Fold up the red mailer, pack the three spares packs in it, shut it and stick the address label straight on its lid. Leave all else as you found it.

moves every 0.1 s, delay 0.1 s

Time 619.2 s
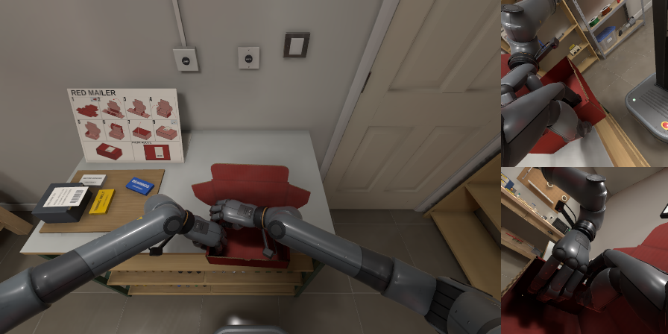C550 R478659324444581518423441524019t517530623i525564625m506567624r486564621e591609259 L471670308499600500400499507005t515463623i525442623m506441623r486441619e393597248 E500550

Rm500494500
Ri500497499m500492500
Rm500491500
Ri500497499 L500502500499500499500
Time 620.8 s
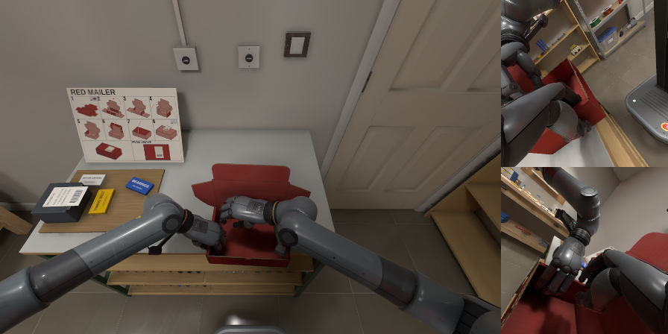C550 R491648319458590513415456529019t517529623i525565624m506564624r486565621e599608249 L471669308499600499400499506004t515462622i525442624m506441623r486441619e393597248 E500550

R526495488497504491500t500496500i500504500m500504500r500504500 L487500523500503500500
R526496487497504492500 L486500524500503500500
R526495487497504492500t500496500i500504500m500504500r500504500 L486500523
R526495487496503492500 L486500523501502500500
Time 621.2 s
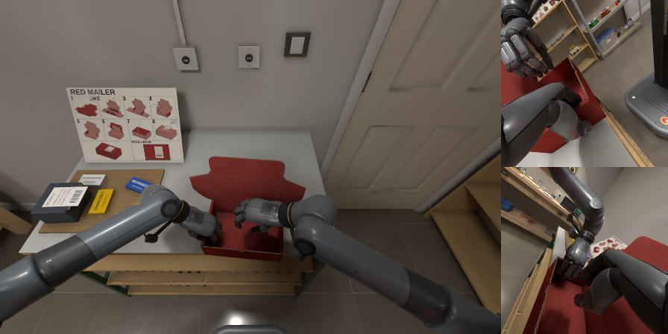C550 R504645312473596511412471537028t517524623i526569625m506569625r485570621e606604241 L465669318499600499400500510004t515462622i525442624m506441623r486441619e394596254 E500550

R525495488496503492500t500496500i500504500m500504500r500504500 L486501523501503500500
R525496488497504492500 L486501524500503500500
R527497492497505492500t500496500i500504500m500504500r500504500 L485500524500503500500
R527499499496505492500t500496500i500503500 L485501524500503500500
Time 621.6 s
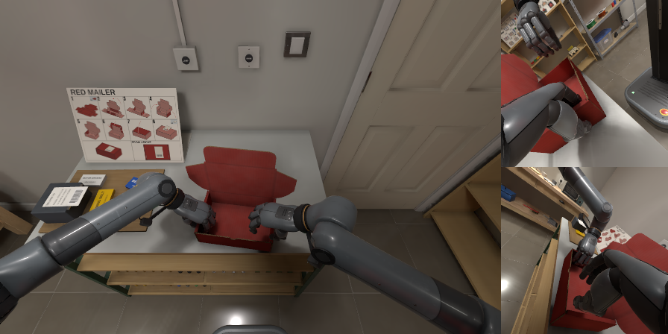C550 R515644308483598507411482542036t517521623i526573625m506573625r485573621e612599236 L460669327500600499401500514004t515462622i525442624m506441623r486441619e397595261 E500550

R528500505496505493500t500495500i500504500m500504500r500504500 L486501524500502500500
R528500507496506493500i500504500m500504500r500504500 L486501524500502500500
R528500507496506493500t500496500i500504500m500504500r500504500 L486501524500503500500
R528500507496506493500t500496500i500504500m500504500r500504500 L486501523500503501500t504477491m500508497
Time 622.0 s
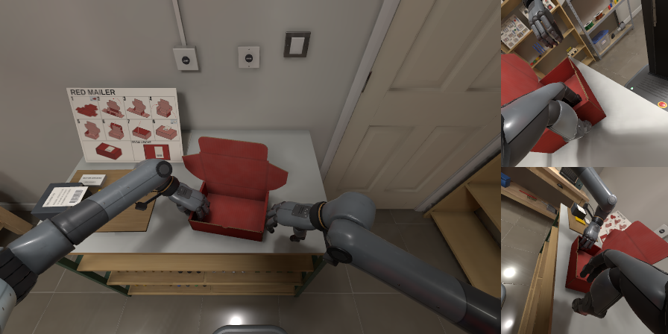C550 R527644309494600503414494551045t516516623i526578625m506578625r485578621e616593235 L453669337500600499402500518004t515462622i525442624m506441623r486441619e401594268 E500550

R522500506497504495500 L488501518t504482494i499511496m500506498r500504498
R510500503 L494501509501501500500t503485495i500509497m500505498
R502500501500501499500 Lt502492498i500505499m500503499r500502499
Lt499500500i500501500m500500499r500500501
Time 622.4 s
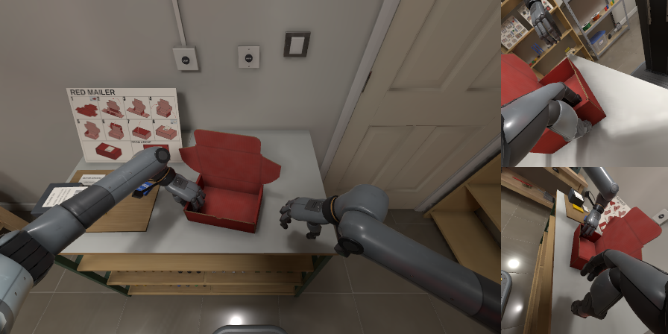C550 R535644311500600499417501555052t516513623i527581625m506581625r484581621e618591236 L450669344500600499402500521005t516462623i525441624m506441624r486441619e403593272 E500550

Li500500499m500499500r500499500
Lt500501499i500499499r500498500
R500500500 Lt500501499i500499499m500498500r500498500
Lt500502499i500499500r500498500
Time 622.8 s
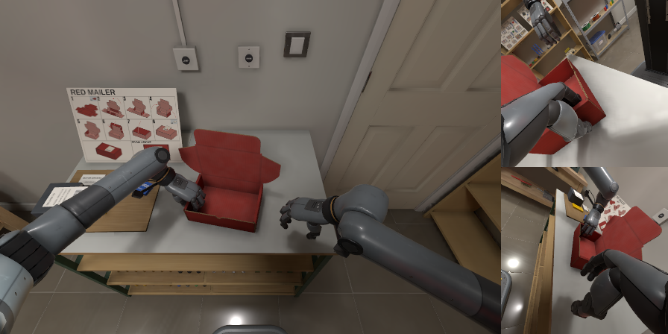C550 R535644311500600499417501555052t516513623i527581625m506581625r484581621e618591235 L450669344500600500402500521008t515464623i525439624m506440624r486440619e403593272 E500550

Li500499500m500498500r500499500
Lt500501500m500500499r500501500
Lt501505500i500496500m500498500r500498501
Lt501505501i500496501m500497501r500497501
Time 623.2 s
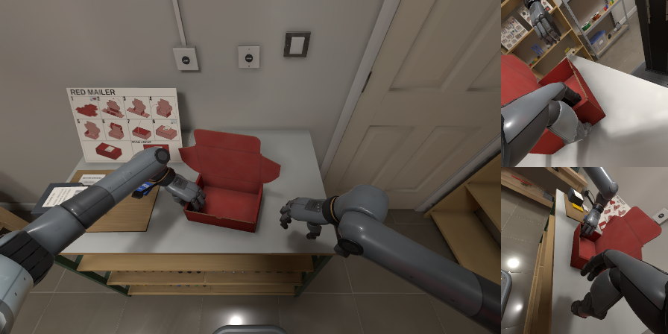C550 R535643311501600499417501555052t516513623i527581625m506581625r484581621e618591235 L450669343500600500402500521013t515466622i525438624m506438623r486439620e403593272 E500550

L500489499t501505501i500497501
L500469498r500498501
L500455497500499500500t501504501i500498500m500497501r500496501
L501451496m500497500
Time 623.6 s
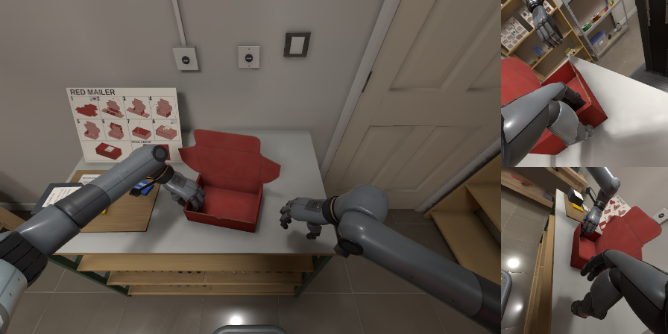C550 R535644311501600499417501555052t516513623i527581625m506581625r484581621e618591235 L449660343499600500402499521020t516471623i525434625m506435624r486435621e399590270 E500550

L504462491499495500500t500501500i500501500m500499500r500499500e483486491
Re498503499 L509480484499489500500i500501500m500501500e482491482
L512493478499484500500t500497500m500501500r500503500
L513496476500483500500t501491498i500503499m500502499
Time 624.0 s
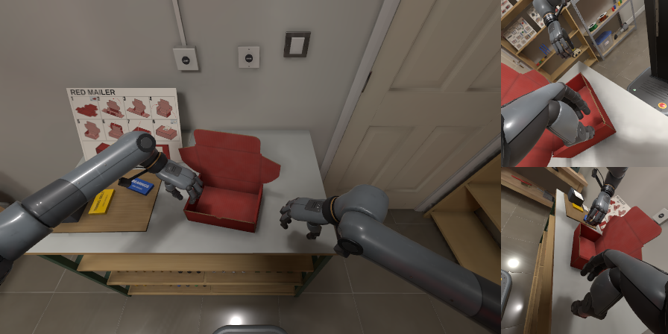C550 R535644311500600499417501555052t516513623i527581625m506581625r484581621e618592235 L452647338499600499400499509023t517473623i525434625m506434625r486433621e391586263 E500550

L513496476500483500500t500496500i500504500m500504500r500504500
L514495476500482500500t501494498i500505499m500502499
L514495476500482500500t500502501i500501500m500501500
L514496476500483500500t500501500i500501500m500501500r500503500
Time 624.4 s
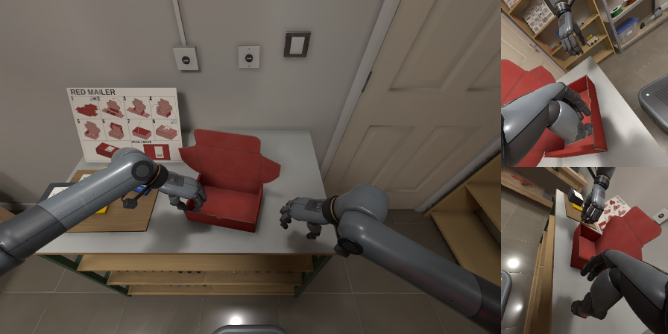C550 R535643311500600499417501555052t516513623i527581625m506581625r484581621e618592235 L458645328499600499402499482012t517466622i525439624m506437624r486438621e386585251 E500550

L513496476500483500500t500496499i500503499m500502500r500504500
L513496476500483500500t500500501i500501501m500501501r500502500
L511496482500487499500t500499501i500503501m500504501r500502500
L506498491500494499500t499499501m500504500
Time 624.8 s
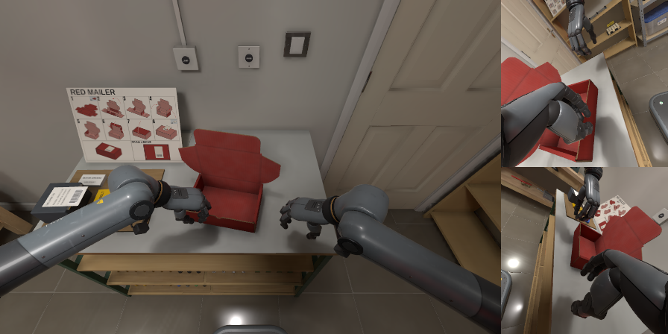C550 R535643311500600499417501555052t516513623i527581625m506581625r484581621e618592235 L464643317499600499409499458011t517466623i525440625m506438625r486441621e384585242 E500550

Lt500492498i500505498m500503499
Lt502481494i499511496m500505498
Lt500501500i500499500m500501500
hold
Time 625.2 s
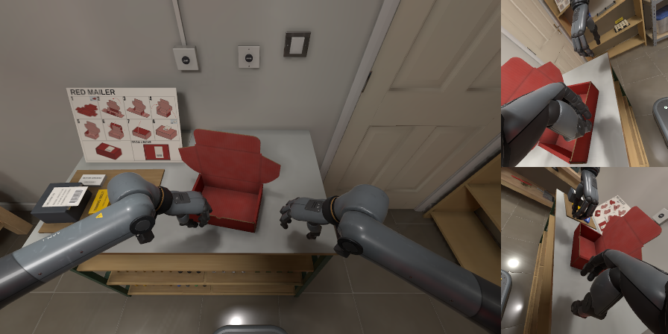C550 R535643311501600499417501555052t516513623i527581625m506581625r484581621e618592235 L465643316500600499411499455000t517456621i524446623m506443624r486442621e384585241 E500550

Li500497501
L500499498t500503501
L499499498
hold
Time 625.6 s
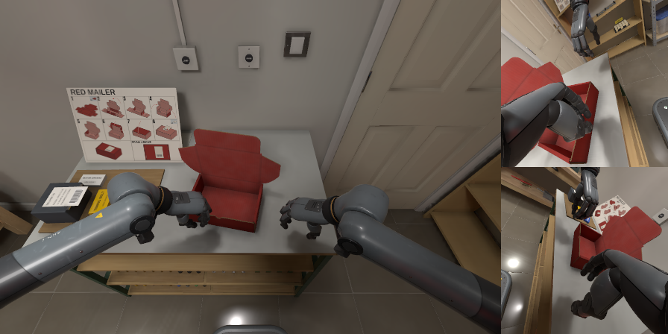C550 R535643311501600499417501555052t516513623i527581625m506581625r484581621e618592235 L464643316500600499410499455005t517464623i524442625m506443624r486442621e383585241 E500550

hold
hold
B500500498
B500500493
B500500485
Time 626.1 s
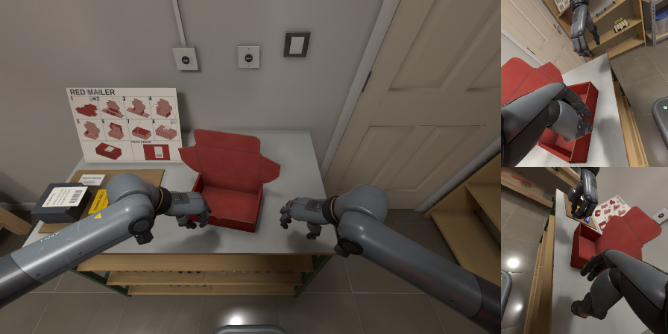C550 R535643311501600499417501555052t516513623i527581625m506581625r484581621e618592235 L464643316500600499410499456005t517464623i524442625m506443624r486442621e383585240 E500550

B500500477
R501500499 L501500500 B500500470
L502500500 B500500465
B500500459
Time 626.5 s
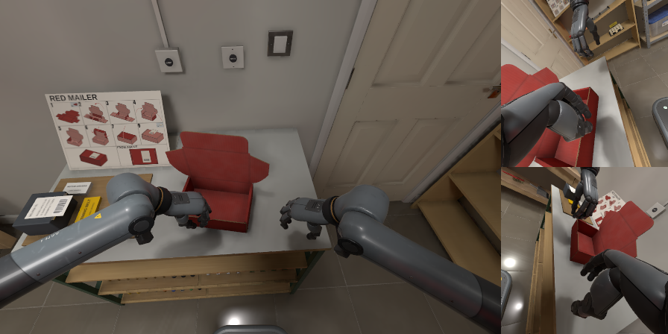C550 R535643311501600499417501555052t516513623i527581625m506581625r484581621e618591235 L465643316500600499410499456005t517464623i524442625m506443624r486442621e383585241 E500550

B500500453
B500500448
R501500500 B500500443
B499500438
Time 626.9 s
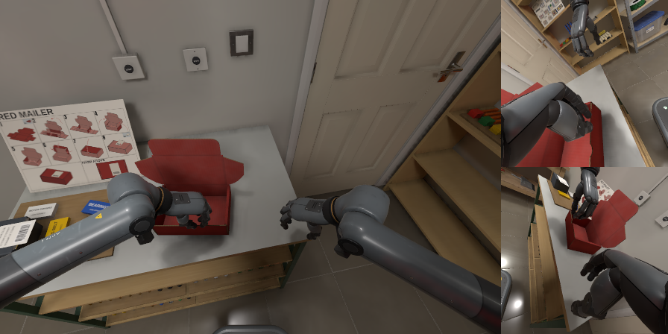C550 R535643311501600499417501555052t516513623i527581625m506581625r484581621e618591235 L465643316500600499410499456005t517464623i524442625m506443624r486442621e384585241 E500550

B499500433
B500500429
B500500425
L501500501 B500500422
